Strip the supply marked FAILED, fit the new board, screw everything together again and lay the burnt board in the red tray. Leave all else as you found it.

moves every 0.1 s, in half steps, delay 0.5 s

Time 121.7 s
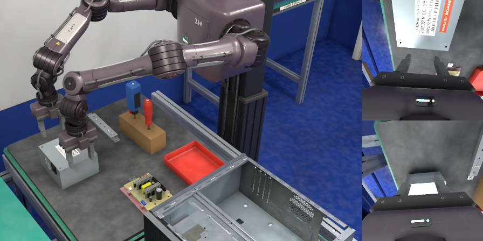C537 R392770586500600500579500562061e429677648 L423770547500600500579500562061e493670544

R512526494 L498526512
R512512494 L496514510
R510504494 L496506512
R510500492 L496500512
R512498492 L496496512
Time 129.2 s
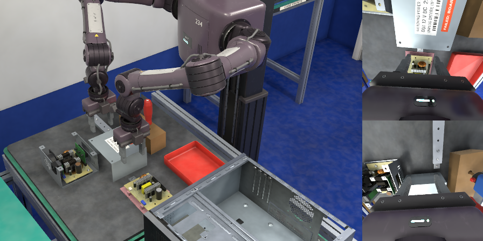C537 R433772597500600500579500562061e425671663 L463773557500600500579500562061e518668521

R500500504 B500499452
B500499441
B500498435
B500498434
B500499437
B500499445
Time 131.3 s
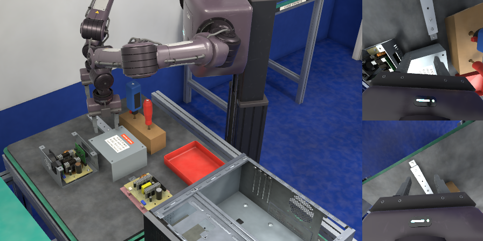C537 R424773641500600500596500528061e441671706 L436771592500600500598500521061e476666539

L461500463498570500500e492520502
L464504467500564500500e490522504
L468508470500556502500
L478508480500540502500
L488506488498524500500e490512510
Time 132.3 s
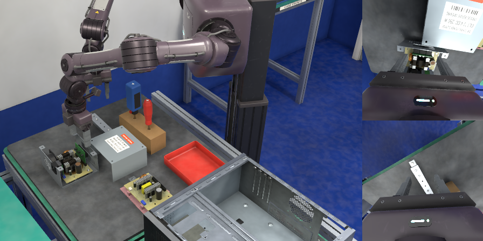C537 R424773641500600500596500528061e441671706 L417769574500600500564500423077e474665541

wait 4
L504498500
hold
hold
hold
L502514500502502500500
L502530500
L504536498
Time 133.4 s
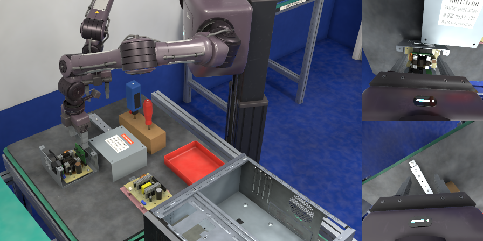C537 R424772641500600500596500528061e441671706 L417770574500600499562499422077e474666541

L502534500500500502500
L502530500e492534502
L502522502e494532500
L502510500
L502502500
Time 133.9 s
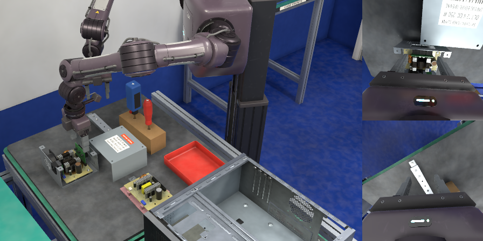C537 R424772641500600500596500528061e441671706 L417775573500600500562500421077e474669541

hold
L504498502500500500478
hold
hold
hold
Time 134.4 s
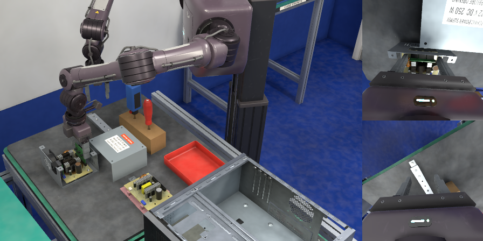C537 R424773641500600500596500528061e441671706 L417781573500600500562501421077e473674540

hold
hold
hold
hold
L502492500
L502482500
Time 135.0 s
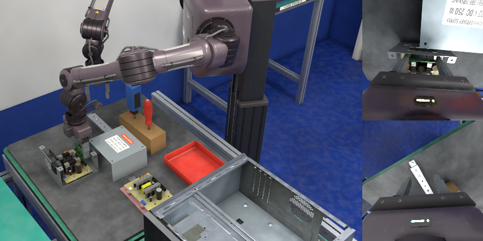C537 R424773641500600500596500528061e441671706 L417780574500600501562501421065e473674540

L502470500
L502460500
L502450500
L502440502
L502438502
L502446502
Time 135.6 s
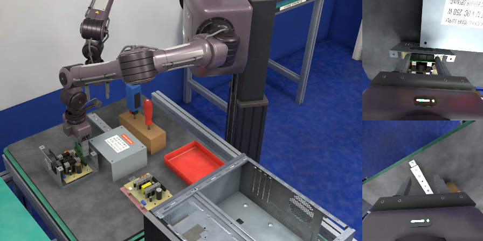C537 R424773641500600500596500528061e441671706 L417777573500600501562501421065e474672539

L502462502
L502482500
hold
hold
hold
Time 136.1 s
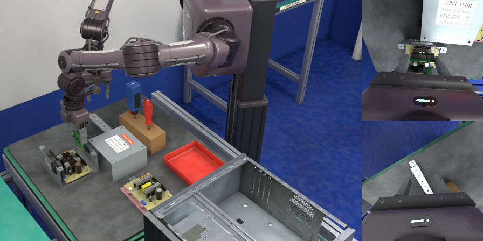C537 R424772641500600500596500528061e441671706 L417763573500600501562501421065e477665538

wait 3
L504488502
L504480502
L502482500
hold
hold
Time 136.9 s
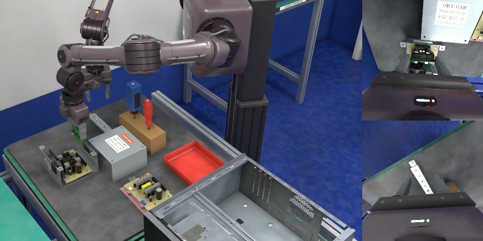C537 R424772641500600500596500528061e441671706 L417760573500600501562501421065e477664538

hold
hold
B500500505
B500500519
B500500537
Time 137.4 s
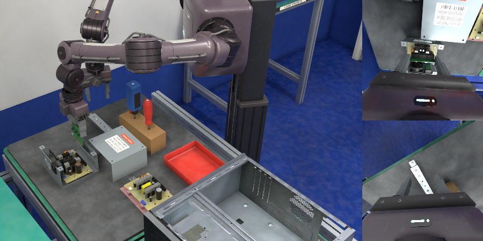C537 R424772641500600500596500528061e441671706 L417758573500600501562501421065e478663537

B500500550
B500500552
B500500544
B500500527
hold
L500498508
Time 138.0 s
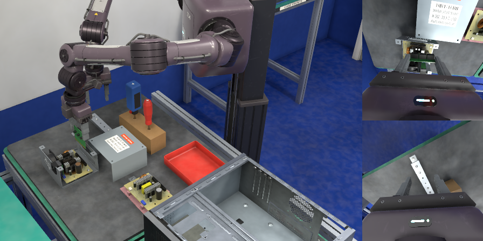C537 R424773633500600500594500535061e435671696 L422758565500600500567500426065e488663532

hold
hold
hold
L524498496500502500500
L548496493500504500500
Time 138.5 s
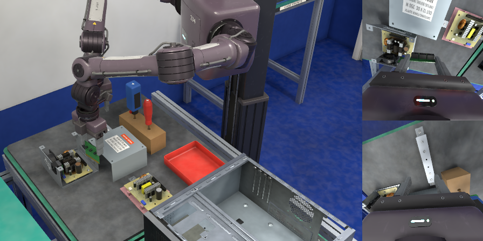C537 R426772619500600500589500546061e430671686 L432758551499600501575501434065e498663528

L572496489502506498500
L590500485502508498500
L598504483502510498500
L600506484500510498500
L602508484500510496500e575506467
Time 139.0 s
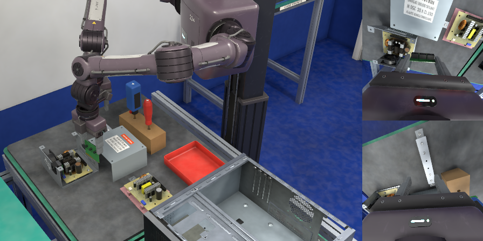C537 R426773619500600500589500545061e430671686 L434758551500600500574500433065e502663525

L600508486502510496500e578510471
L598508485502508498500e584516475
L594512485500508498500e582526479
L576514489500508498500e568528485
L556520493500506498500e544524493
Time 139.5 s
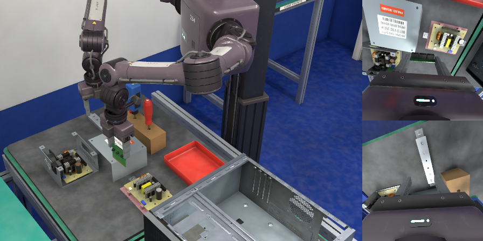C537 R426772619500600500589500545061e430671686 L459759547501600501569500427065e523664513

L530534496500502498500e516516496
L512544498
L502540500
L500530502e490520498
L502516504e494516498
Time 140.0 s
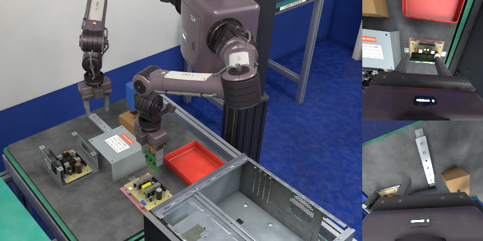C537 R426772619500600500589500545061e430671686 L483762543502600503563501422065e544671509

hold
hold
hold
hold
hold
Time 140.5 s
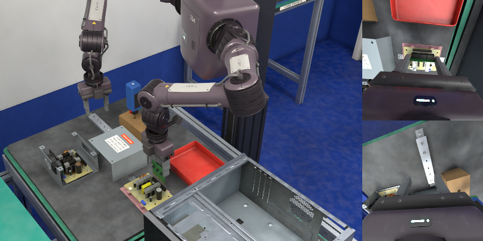C537 R426773619500600500589500545061e430671686 L486773543504600503562500422065e543675508

hold
hold
hold
hold
L500498504
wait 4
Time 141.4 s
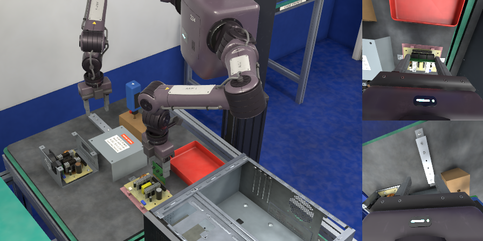C537 R426772619500600500589500545061e430671686 L486773543503600503562500422065e543675508

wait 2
L502506502
L502514502
L502516502500502500500
L502512502
L502512502
L500512502
L500512502e490508500
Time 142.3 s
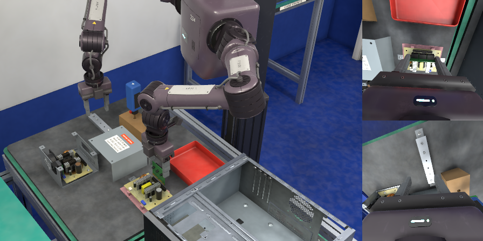C537 R426772619500600500589500545061e430671686 L486774543503600503562500422065e542675508

L502510502e494512500
Le498510500
L502500502
hold
hold
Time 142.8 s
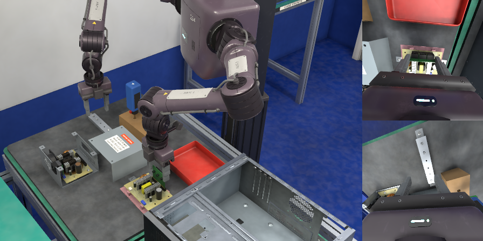C537 R426772619500600500589500545061e430671686 L486778543503600503562500421065e541677508

hold
L502500502500500500511
hold
hold
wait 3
L500490502
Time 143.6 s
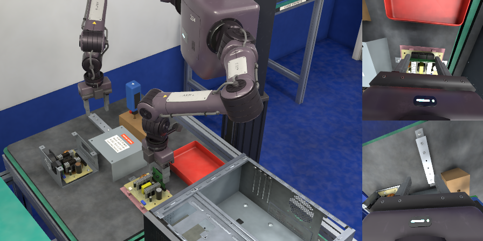C537 R426772619500600500589500545061e430671686 L486779543503600503562500421065e541678508

L500478502
L502470504
L502466504
L502474502
L500486502
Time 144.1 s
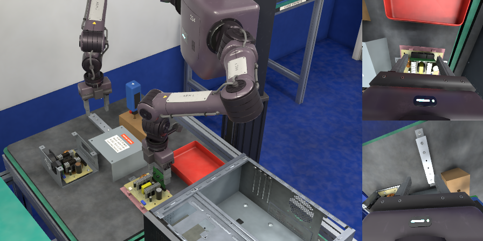C537 R426773619500600500589500545061e430671686 L486779543504600503562500421076e541678508

hold
hold
hold
hold
B500500495
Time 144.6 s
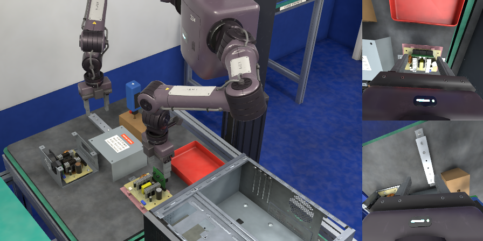C537 R426772619500600500589500545061e430671686 L486772543503600503562500421076e543677508

B500501481
B500502463
B500503449
B500503444
B500502448
B500502460
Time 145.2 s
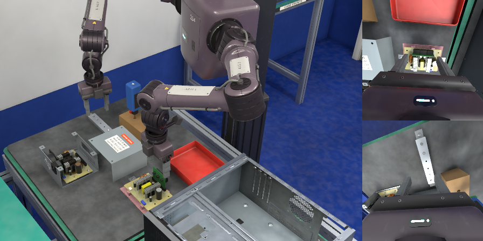C537 R426772622500600500590500543061e432671688 L483772544503600503560500420076e540677508

B500501478
hold
hold
hold
hold
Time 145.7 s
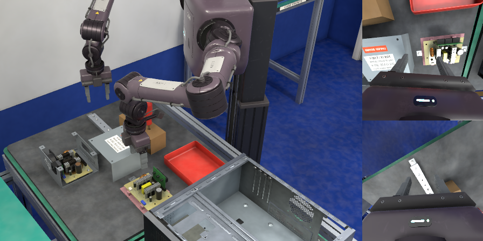C537 R424773643500600500597500526061e443671707 L466772556504600502544500410076e516677509

hold
L502480512500492500500
L502458526498480500500
L499442544498464500500
L497434564498448500490e456462519
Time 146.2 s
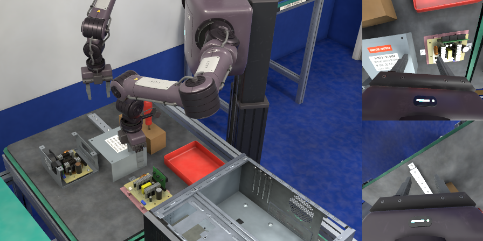C537 R424772643500600500597500525061e443671708 L466772556504600502543500410076e514677509

L495434576496438500500e442440529
L495436580496434500500e439430537
L497438582498432500500e443434545
L497440582498430500500e447434549
L497444582498428500500e449436557
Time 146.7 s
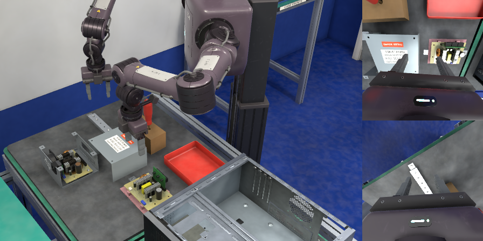C537 R424772644500600500597500525061e443671708 L465761565503600502565500424076e510672511

L497448584498428502500e451446559
L497452584500428500500e459446565
L495454584500428500500e463452565
L495460582500428502500e461468565
L497468580500430502500
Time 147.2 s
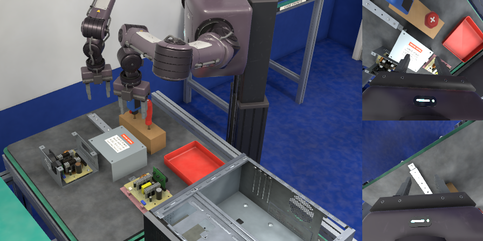C537 R424772644500600500597500525061e443671708 L463744587502600501598498478066e494653524

L499482568500440500500
L499496554500454500500
L499508534500470500500
L500518518500482500500
L502512508502492502500
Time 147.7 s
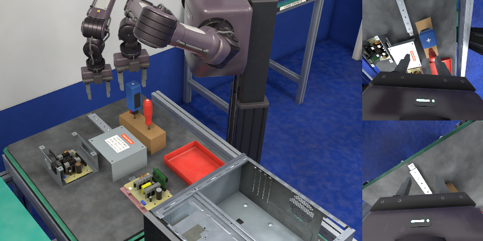C537 R424772644500600500597500525061e443671708 L461733609500600500590500544066e483642541

L504504502
hold
hold
hold
hold
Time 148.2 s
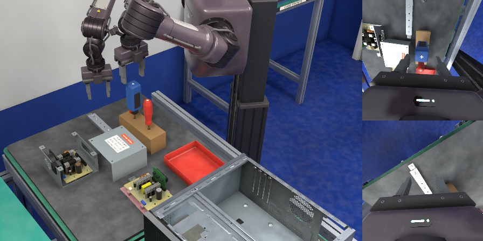C537 R424773644500600500597500525061e443671708 L460735618500600500575500566066e477644549

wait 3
L502498498
hold
L502500498
hold
hold
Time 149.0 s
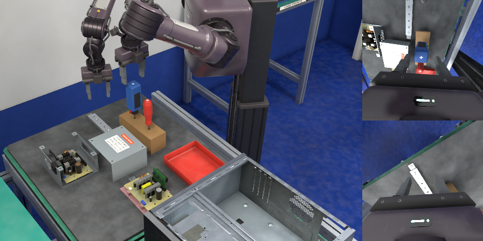C537 R424772644500600500597500525061e443671708 L460735618500600500575500566066e477644549

hold
L502518498
L502540496502500500500
L502554494e484526500
L502558496502500500500e484526502
L504556498e482528504
L504550500e482528506
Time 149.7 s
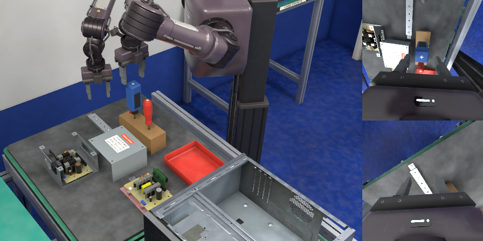C537 R424772644500600500597500525061e443671708 L460736618500600500575500566066e477645548

L502542502e482526508
L502536502e486520506
L502520500
L502506500
hold
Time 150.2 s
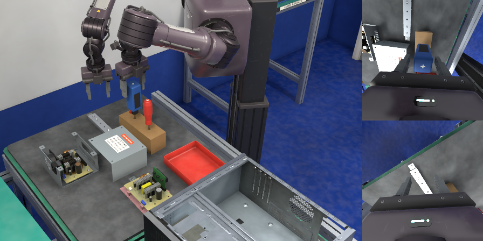C537 R424773644500600500597500525061e443671708 L460751616500600501575499566066e472652549

L502498500500500500460
L502498500500500500460
L502498500500500500460
hold
L502498500500500500460
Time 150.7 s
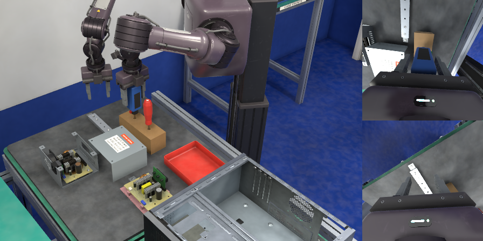C537 R424772644500600500597500525061e443671708 L460757617500600501575499566066e470655550

L502498500500500500460
L502500500500500500490
L502500500500500500490
L502488500500500500490
L502466498
L502444498
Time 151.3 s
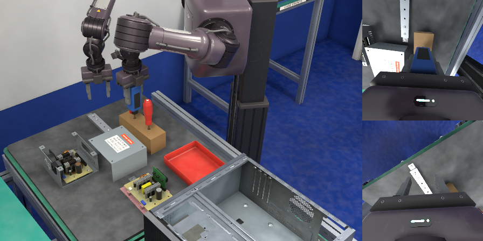C537 R424772644500600500597500525061e443671708 L460757617500600502575499566042e470655550

L502432500500500502500
L502430498500498502500
L500438494e524468488
L488452478500496500500e526476482
L473464456498490500500e528490468
L459472435498484500500e537488465
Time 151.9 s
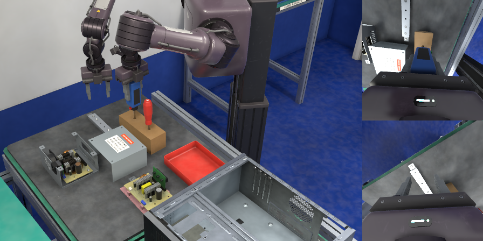C537 R424773644500600500597500525061e443671708 L460749616501600502575498566042e474650548

L451476423500480500500e545480467
L447482417500480500500e539490467
L447484417498480500500e526504468
L445486417498478502500e520508474
L445490417498478502500e514508480
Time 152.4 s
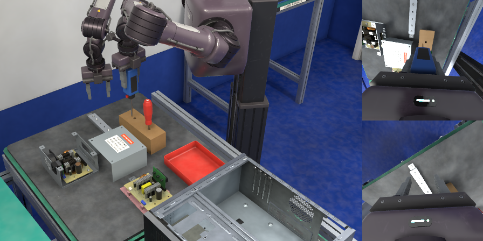C537 R424773644500600500597500525061e443671708 L456736610500600501572499570042e482644541

L447492415498480500500e508508486
L447494417498480500500e502508492
L449498421498480502500e498508496
L453502429498482502500e492508500
L463506443498486500500e488508504
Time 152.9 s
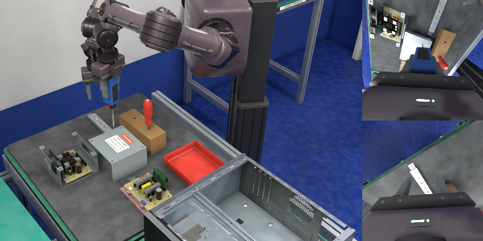C537 R424772644500600500597500525061e443671708 L441732586500600501556499583042e491644532

L477510464498490500500e488510504
L488508484e490508504
L498502496500498502500e492504504
Le494500504
hold
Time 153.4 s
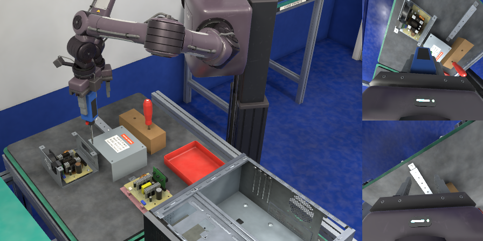C537 R424772644500600500597500525061e443671708 L427732564500600500540500592042e491646530

hold
hold
hold
hold
hold
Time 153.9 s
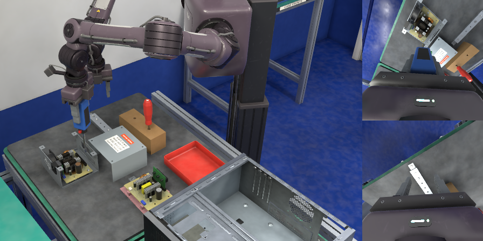C537 R424772644500600500597500525061e443671708 L425734560500600500537500593042e491647530

hold
L504494504
hold
L502496504
hold
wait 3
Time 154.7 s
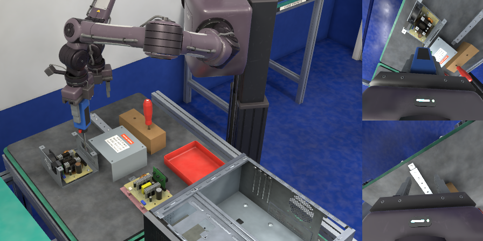C537 R424772644500600500597500525061e443671708 L425734561500600500537500593042e491647530

hold
L502518502
L500542504498500498500
L502554502
L500554502
L502542502
L504524502
L504508502
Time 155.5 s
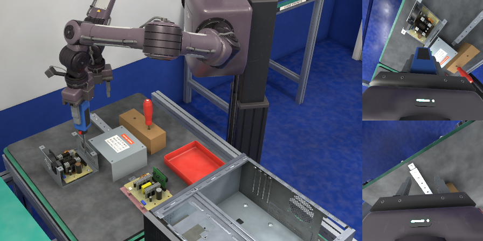C537 R424772644500600500597500525061e443671708 L424739561501600499537500593042e489649530

L504500502
hold
hold
hold
hold
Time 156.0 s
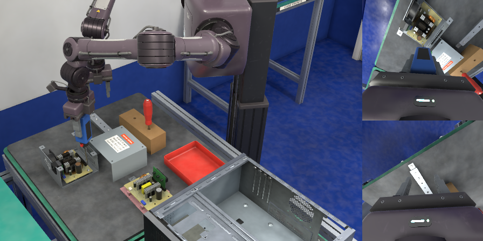C537 R424772644500600500597500525061e443671708 L424749561501600499537500593042e487654529

hold
L502508502e492500508
L502520502
L502522500500500502500
L502518502e490522498
L504516502e490524498
L502516502e490520500
Le492516500
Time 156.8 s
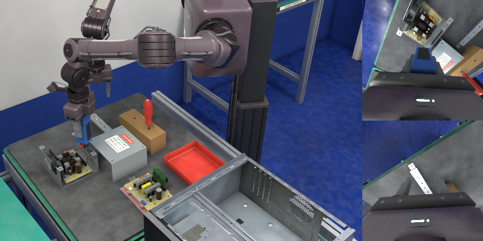C537 R424773644500600500597500525061e443671708 L424751561501600499537500593042e486655530

L500514500
hold
hold
hold
L502514500
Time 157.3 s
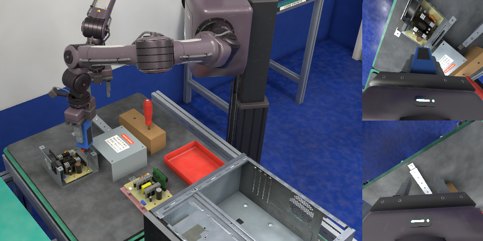C537 R425772644500600500597500525061e443671708 L424755561500600499537501593042e485658529

hold
L502514500
hold
L502514500
hold
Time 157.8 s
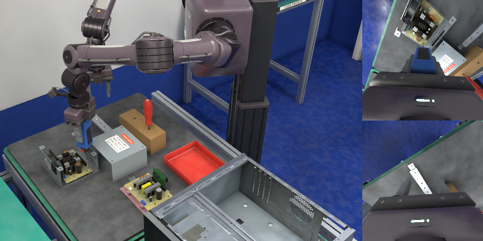C537 R424773644500600500597500525061e443671708 L424754561501600499537501593042e485658529

L502514500
hold
L502514500
hold
L502514500
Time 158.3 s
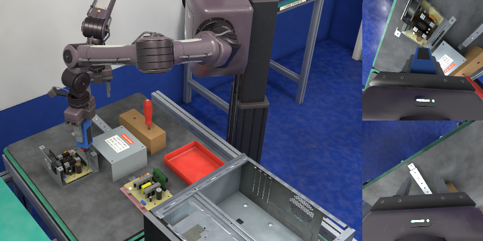C537 R424772644500600500597500525061e443671708 L424754561501600499537501593042e485658529

hold
L502514500
hold
hold
L502514500
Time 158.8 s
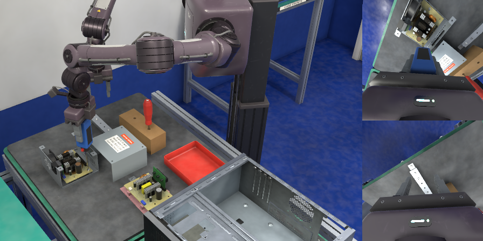C537 R424772644500600500597500525061e443671708 L424754561501600499537501593042e485658529

hold
hold
hold
hold
hold
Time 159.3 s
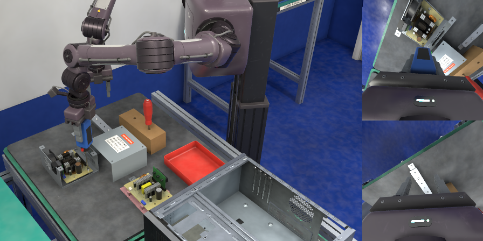C537 R424772644500600500597500525061e443671708 L424754561501600499537501593042e485658529

hold
hold
hold
hold
hold
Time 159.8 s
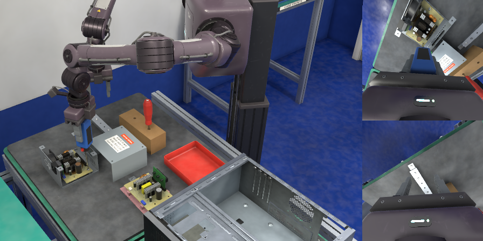C537 R424772644500600500597500525061e443671708 L424754561501600499537501593042e485658529

hold
hold
hold
hold
hold
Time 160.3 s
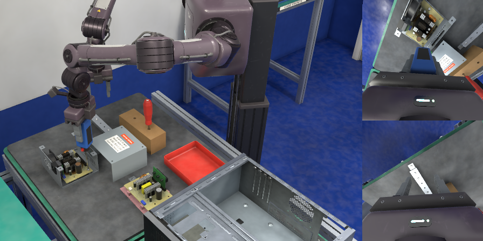C537 R424772644500600500597500525061e443671708 L424754561501600499537501593042e485658529

hold
hold
hold
hold
hold
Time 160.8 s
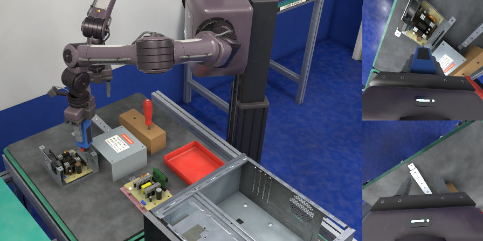C537 R424772644500600500597500525061e443671708 L424754561501600499537501593042e485658529

hold
hold
hold
L502506500
L502498500502502502500
